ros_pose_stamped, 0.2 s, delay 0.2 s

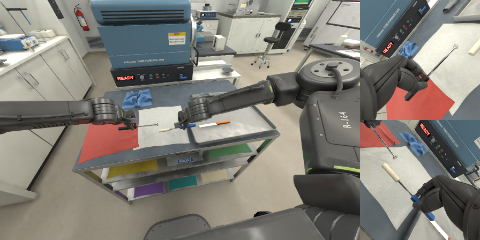R 500 -101 70, 1 0 -100, 98 21 0, 9, tips 12 27 105, 18 49 105, 4 47 106, -11 44 102, -23 44 92. L 530 128 87, 0 0 -100, -98 20 0, 8, tips 13 -27 105, 18 -49 106, 3 -47 105, -10 -45 102, -23 -44 92. Base. Camera 133 -15 505, 68 -13 -72, -19 -98 0
right_pose: {position: {x: 0.5004, y: -0.1009, z: 0.0700}, orientation: {x: 0.629, y: 0.777, z: 0.001, w: 0.002}}
right_gripper: {position: 0.0085}
right_thumb: {thumb_x: 0.0123, thumb_y: 0.0270, thumb_z: 0.1045}
right_index: {index_x: 0.0179, index_y: 0.0489, index_z: 0.1054}
right_middle: {middle_x: 0.0036, middle_y: 0.0474, middle_z: 0.1059}
right_ring: {ring_x: -0.0110, ring_y: 0.0441, ring_z: 0.1022}
right_little: {little_x: -0.0233, little_y: 0.0438, little_z: 0.0915}
left_pose: {position: {x: 0.5295, y: 0.1280, z: 0.0869}, orientation: {x: 0.634, y: -0.773, z: -0.001, w: 0.001}}
left_gripper: {position: 0.0083}
left_thumb: {thumb_x: 0.0126, thumb_y: -0.0270, thumb_z: 0.1045}
left_index: {index_x: 0.0180, index_y: -0.0486, index_z: 0.1056}
left_middle: {middle_x: 0.0027, middle_y: -0.0471, middle_z: 0.1053}
left_ring: {ring_x: -0.0103, ring_y: -0.0447, ring_z: 0.1020}
left_little: {little_x: -0.0227, little_y: -0.0439, little_z: 0.0916}
base: {forward: 0.0000, left: 0.0000, turn_left: 0.000}

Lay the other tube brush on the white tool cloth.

right_pose: {position: {x: 0.5093, y: -0.0703, z: 0.0559}, orientation: {x: 0.629, y: 0.777, z: 0.001, w: 0.002}}
right_gripper: {position: 0.0000}
right_thumb: {thumb_x: 0.0100, thumb_y: 0.0422, thumb_z: 0.0994}
right_index: {index_x: 0.0167, index_y: 0.0401, index_z: 0.1024}
right_middle: {middle_x: 0.0037, middle_y: 0.0447, middle_z: 0.1045}
right_ring: {ring_x: -0.0103, ring_y: 0.0400, ring_z: 0.1003}
right_little: {little_x: -0.0232, little_y: 0.0446, little_z: 0.0915}
left_pose: {position: {x: 0.5469, y: 0.1390, z: 0.0850}, orientation: {x: 0.634, y: -0.773, z: -0.001, w: 0.000}}
left_gripper: {position: 0.0000}
left_thumb: {thumb_x: 0.0127, thumb_y: -0.0421, thumb_z: 0.0995}
left_index: {index_x: 0.0168, index_y: -0.0390, index_z: 0.1024}
left_middle: {middle_x: 0.0030, middle_y: -0.0440, middle_z: 0.1041}
left_ring: {ring_x: -0.0104, ring_y: -0.0426, ring_z: 0.1016}
left_little: {little_x: -0.0228, little_y: -0.0438, little_z: 0.0917}
base: {forward: -0.0001, left: -0.0001, turn_left: 0.000}
